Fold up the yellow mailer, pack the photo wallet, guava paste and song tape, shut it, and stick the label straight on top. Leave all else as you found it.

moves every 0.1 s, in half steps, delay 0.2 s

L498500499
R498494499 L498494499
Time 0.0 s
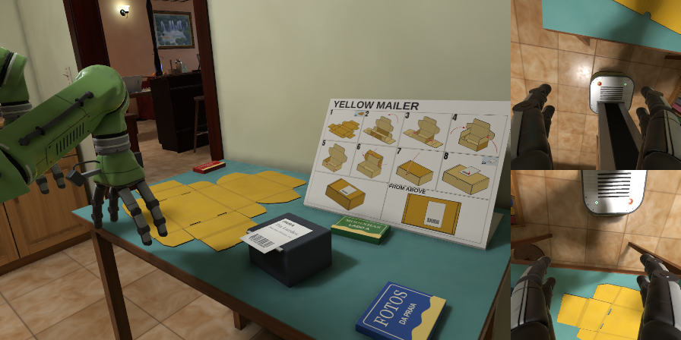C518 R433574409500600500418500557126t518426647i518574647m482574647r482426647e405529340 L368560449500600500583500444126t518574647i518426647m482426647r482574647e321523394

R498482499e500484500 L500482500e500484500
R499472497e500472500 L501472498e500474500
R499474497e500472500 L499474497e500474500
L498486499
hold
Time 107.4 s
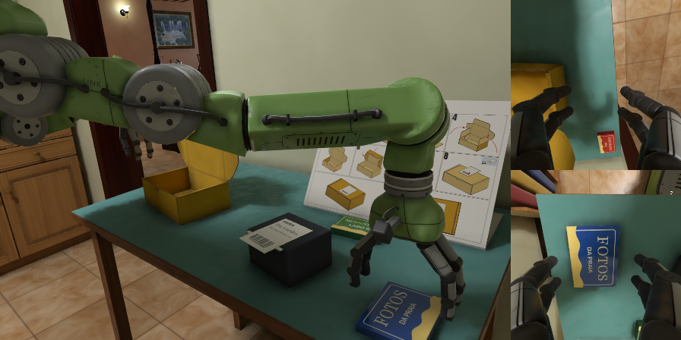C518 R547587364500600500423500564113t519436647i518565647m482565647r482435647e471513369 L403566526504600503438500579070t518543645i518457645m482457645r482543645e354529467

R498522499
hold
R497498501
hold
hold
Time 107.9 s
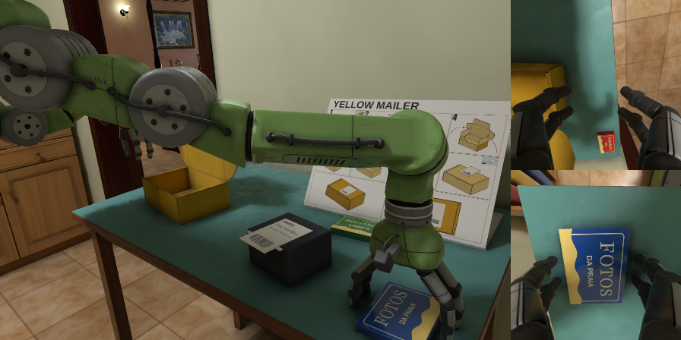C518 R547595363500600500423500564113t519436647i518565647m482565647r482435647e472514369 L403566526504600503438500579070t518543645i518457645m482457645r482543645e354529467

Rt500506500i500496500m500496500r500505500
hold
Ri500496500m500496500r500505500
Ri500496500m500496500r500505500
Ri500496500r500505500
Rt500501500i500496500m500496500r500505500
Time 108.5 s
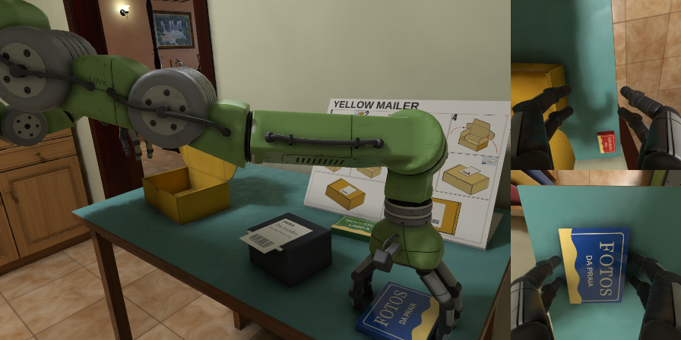C518 R547595363500600500423500564103t519442647i518560647m482560647r482441647e472514369 L403566526504600503438500579070t518543645i518457645m482457645r482543645e354529467

Rt500503500i500496500m500496500r500505500
Rt500503500i500496500m500496500r500505500
Rt500503500i500496500m500496500r500505500
Rt500503500i500496500m500496500r500505500
Rt500503500i500496500m500496500r500501500
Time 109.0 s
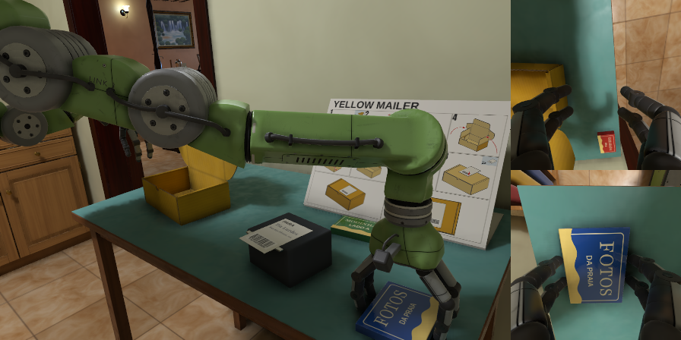C518 R547594363500600500423500564093t519445647i518554647m482554647r482448646e472514369 L403566526504600503438500579070t518543645i518457645m482457645r482543645e354529467

Rt500504500i500501500m500501500
Rt500504500i500501500m500501500
hold
Rt500504500i500490500m500490500r500510500
Rt500519499i500467497m500467497r500532497
Rt500534494i500448488m500448488r500550487
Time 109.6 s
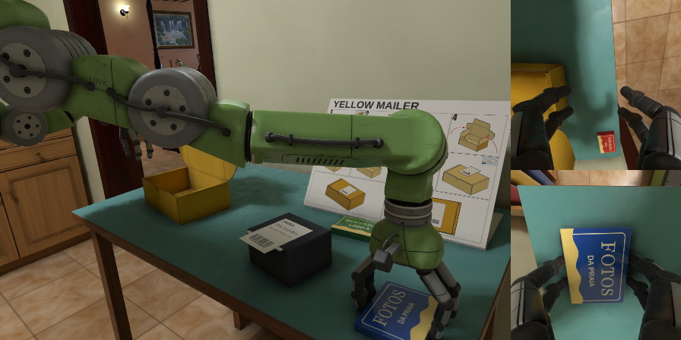C518 R547594363500600500423500564086t519450647i518552647m482552647r482450646e472514369 L403566526504600503438500579070t518543645i518457645m482457645r482543645e354529467

Rt500539492i500444484m500444484r500557483
R497490501
R497476501
R498454499
R496426500
R491408506
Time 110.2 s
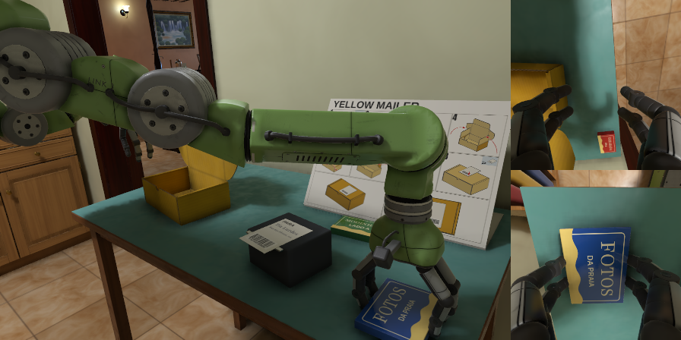C518 R547591363500600500423500564083t519451646i518550646m482550646r482451646e471514369 L403566526504600503438500579070t518543645i518457645m482457645r482543645e354529467

R484406518
R467422536500502500500
R449452560
R435480575501504503500
R430492583
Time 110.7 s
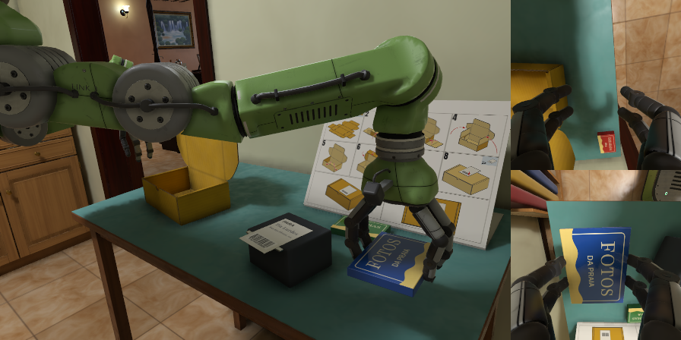C518 R541570371502600500424501565083t519451646i518550646m482550646r482451646e462514373 L403566526504600503438500579070t518543645i518457645m482457645r482543645e354529467

R430498583501504503500
R431500581501504503500
R431500581501504503500
R431500581501504503500
R431500581501504503500
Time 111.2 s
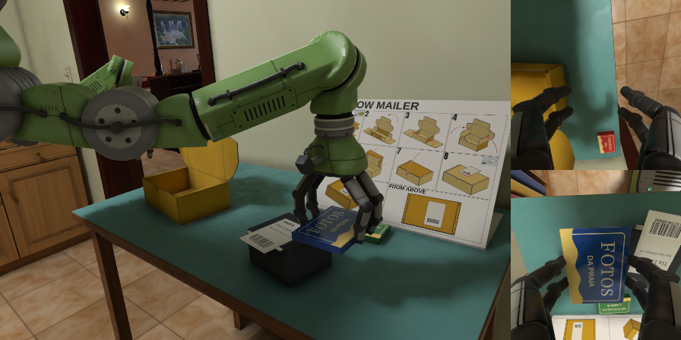C518 R522569393501600500427501568083t519451646i518550646m482550646r482451646e447521381 L403566526504600503438500579070t518543645i518457645m482457645r482543645e354529467

R431500581
R430500583502504501500
R431498581
R432500580501504503500
R432500580501504503500
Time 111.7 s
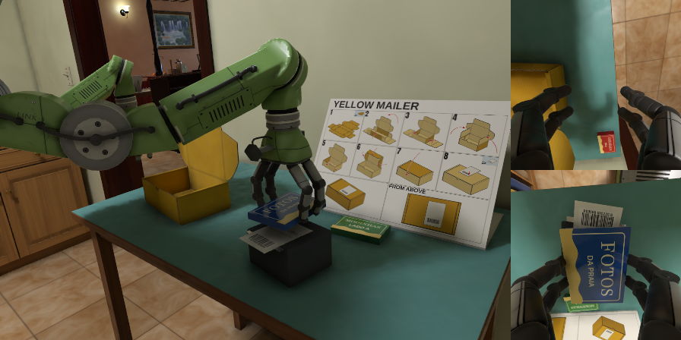C518 R506569413501600500429501570083t519451646i518550646m482550646r482451646e434525387 L403566526504600503438500579070t518543645i518457645m482457645r482543645e354529468

R430498579502504501500
R430496579500504500500
R430498579
R432498580502504501500
R432496580
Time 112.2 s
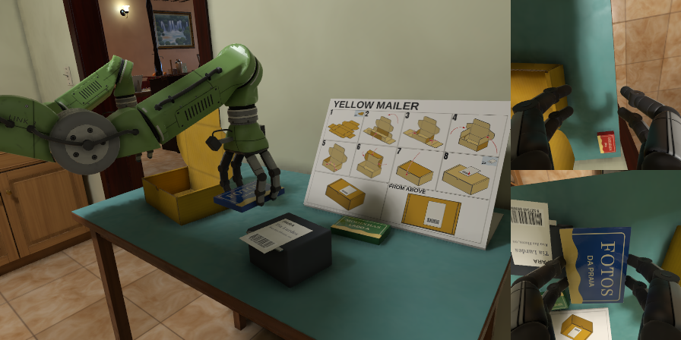C518 R486569437501600499432501573083t519451646i518550646m482550646r482451646e427527392 L402566526504600503438500579070t518543645i518457645m482457645r482543645e354529468

R431496577502504501500
R431496577502504501500
R431496577
R431494577502504501500
R431496577
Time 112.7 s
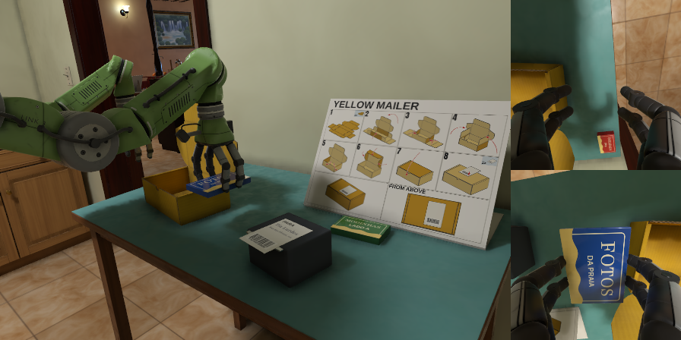C518 R467568459501600499434501575083t519451646i518550646m482550646r482451646e423528400 L402566526504600503438500579070t518543645i518457645m482457645r482543645e354529467

R431496577502504501500
R431496577
R434496576502504501500
R435496575
R447498563502502501500
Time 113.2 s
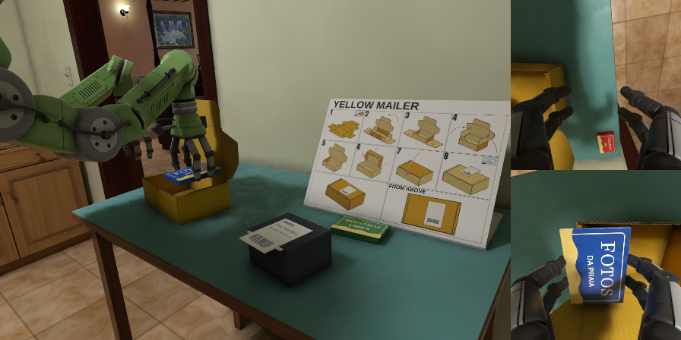C518 R449568481500600499437501578083t519451646i518550646m482550646r482451646e420527413 L402566526504600503438500579070t518543645i518457645m482457645r482543645e354529467

R472506544
R493510522
R501504506
hold
hold
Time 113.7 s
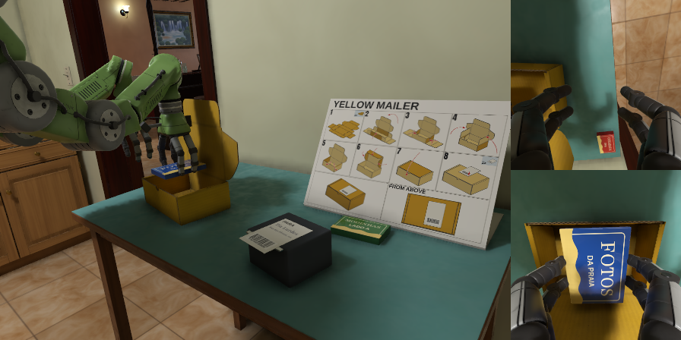C518 R442569492500600499438501579083t519451646i518550646m482550646r482451646e419526421 L402566527504600503438500579070t518543645i518457645m482457645r482543645e354529467

hold
hold
hold
R500500496
R502500494
hold
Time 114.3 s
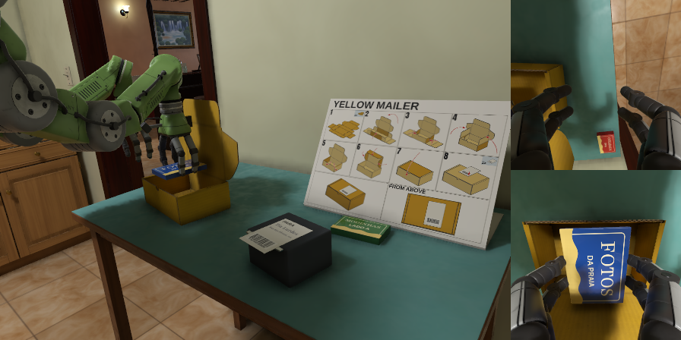C518 R442569492500600500438500578083t519451646i518550646m482550646r482451646e419526421 L402566526504600503438500579070t518543645i518457645m482457645r482543645e354529467

hold
hold
R503514499
R504532500
R504556500
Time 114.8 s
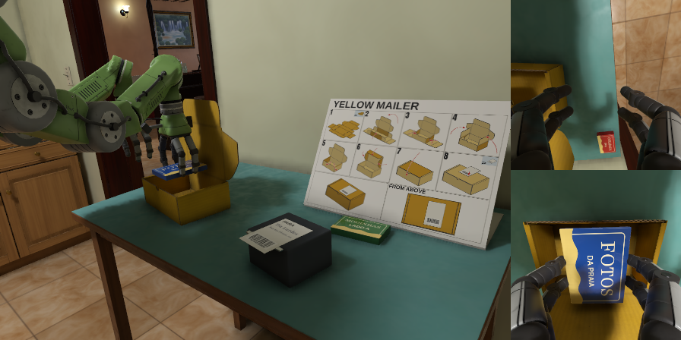C518 R442571492500600500438500578083t519451646i518550646m482550646r482451646e419527421 L402566526504600503438500579070t518543645i518457645m482457645r482543645e354529467

R501574498
R499578497
R499570497
R499552497503502499500
R499532497
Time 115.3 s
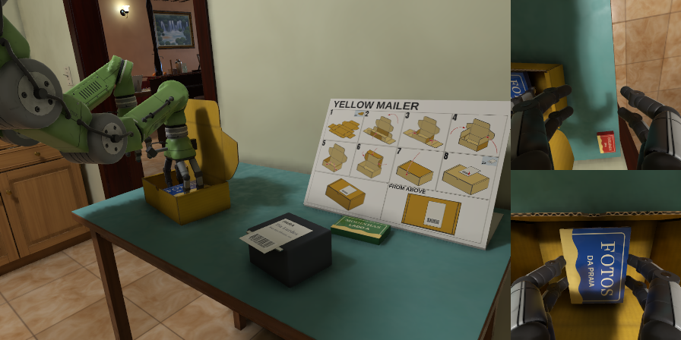C518 R443591492500600499438501579083t519451646i518550646m482550646r482451646e419533419 L402566526504600503438500579070t518543645i518457645m482457645r482543645e354529467

R498516496
hold
hold
hold
hold
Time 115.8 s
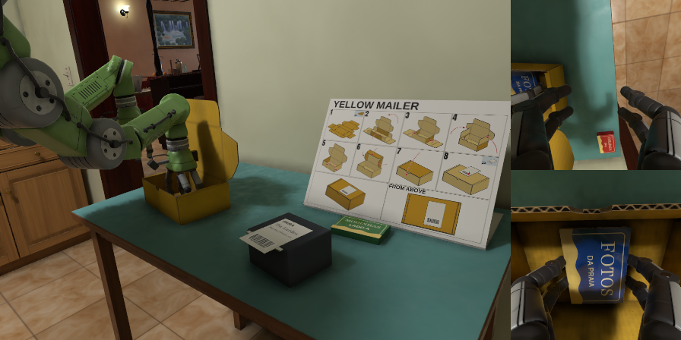C518 R443594492500600500439500579083t519451646i518550646m482550646r482451646e419534419 L402566526504600503438500579070t518543645i518457645m482457645r482543645e354529467

Lt500504502i500496502m500496502r500504502
Lt500514503i500486503m500486503r500514503
Lt500522503i500476502m500476502r500524502
Lt500524500i500476500m500476500r500524500
Li500484498m500484498r500516498
Lt500508499
Lt500502499
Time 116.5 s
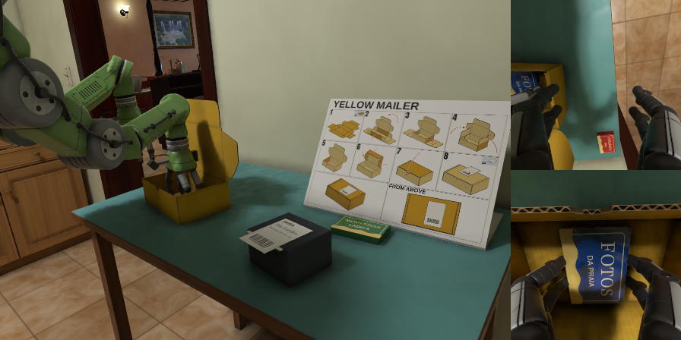C518 R443594492500600500439500579083t519451646i518550646m482550646r482451646e419534419 L402566526504600503438500579126t518572647i518429647m482429647r482571647e354529467

hold
Rt500529496i500456492m500456492r500544491 L500498500t500497499i500503500m500503500r500497500
Rt500510500i500485500m500485500r500516500 L500500514500498500500t500492500i500509500m500509500r500491500
R501496498t500499500i500501500m500501500r500499500 L500500533500494500500t500488500i500512500m500512500r500488500
R501484498t500499500i500501500m500501500r500499500 L500500562499490502500t500489500i500512500m500512500r500488500
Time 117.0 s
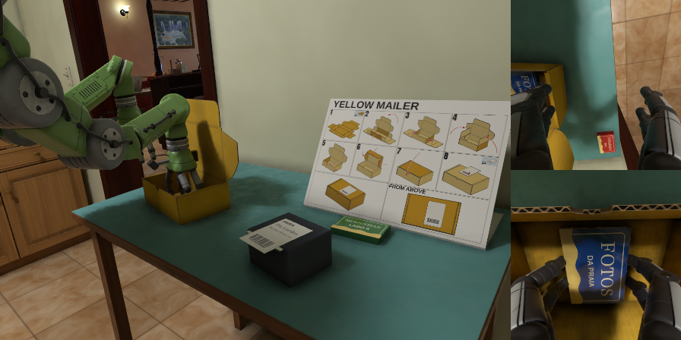C518 R443594492500600500439500579084t519451646i518551647m482551647r482451646e419534419 L402566528504600503438500578123t518570647i518431647m482431647r482569647e355529469

R500464500t500499500i500501500m500501500r500499500 L501500587499486502500t500492500i500510500m500510500r500490500
R498436499t500498500i500501500m500501500r500499500 L500500600499484502500t500495500i500505500m500505500r500495500
R500414496t500494500i500505500m500505500r500495500 L499500604499482502500t500495500i500504500m500504500r500496500
R508410477501498498500t500493500i500507500m500507500r500493500 L499498604500482500500t500497502i500514501m500514501r500486501
R517422456t500496500i500504500m500504500r500495500 L499498604500482500500t500503500i500501500m500501500r500499500
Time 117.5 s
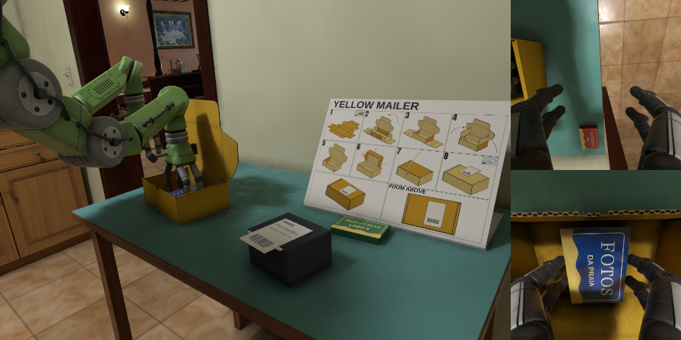C518 R443584492500600501439500579090t519448647i518553647m482554647r482448647e419532419 L403567548502600501429501571096t518557647i518444647m482444647r482556647e363524487

R528450430502498497500i500501500m500501500 L501498601502482501500t500499499
R539476411503498495500i500499500m500499500 L501498594502484501500
R541488400502498494500 L501496572502488501500
R541490400502498494500 L501496546503492499500
R540492402502496494500 L499498521
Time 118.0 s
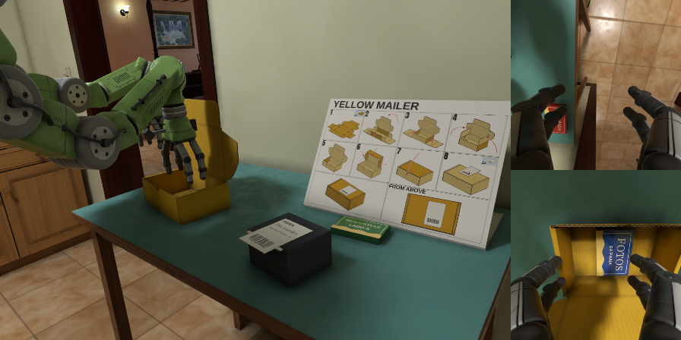C518 R450570476504600504437499578100t519442647i518558647m482558647r482443647e418533404 L403568576500600498419501559092t518554647i518446647m482446647r482554647e369511509

R540492402503496495500
R540490405503498495500
R537490410502498494500
R528494430500498496500
R519498455499500497500
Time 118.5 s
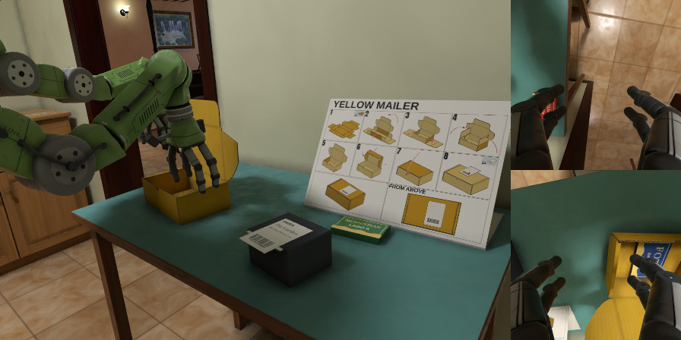C518 R461567448509599509435499576100t519442647i518558647m482558647r482443647e413536386 L403567580500600499418501557092t518554646i518446647m482446647r482554647e369510511

R510498478499500497500
hold
hold
R499500497
hold
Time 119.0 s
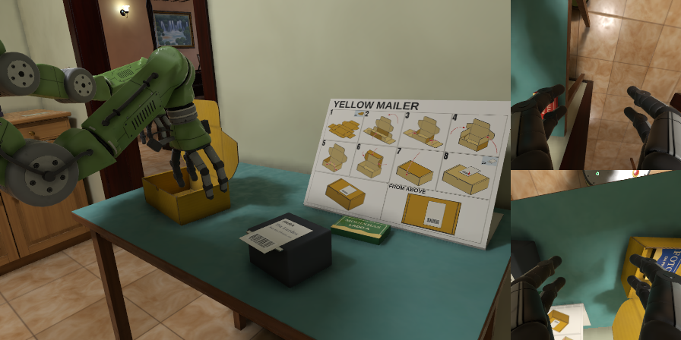C518 R464566442511599509434500575100t519442647i518558647m482558647r482443647e412536383 L403568580500600499418501557092t518554646i518446647m482446647r482554647e369510511

hold
L500496496
hold
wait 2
B504499497
B513494489
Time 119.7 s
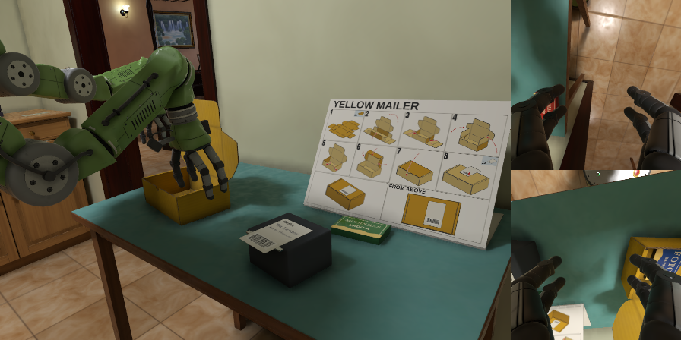C518 R464566442511599509434500575100t519442647i518558647m482558647r482443647e412536383 L403567580500600499418501557092t518554646i518446647m482446647r482554647e370510511

B525488478
B535484469
B539482466
B536483469
B527488476
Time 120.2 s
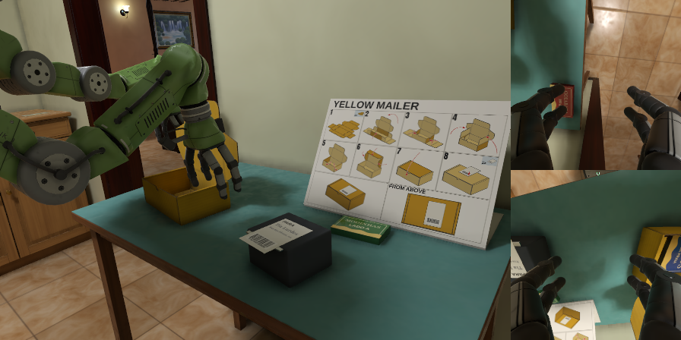C518 R482566437512599508441500581100t519442647i518558647m482558647r482443647e425536383 L434567579500600499423501564092t518554646i518446647m482446647r482554647e394510513

B514494487
hold
hold
hold
hold
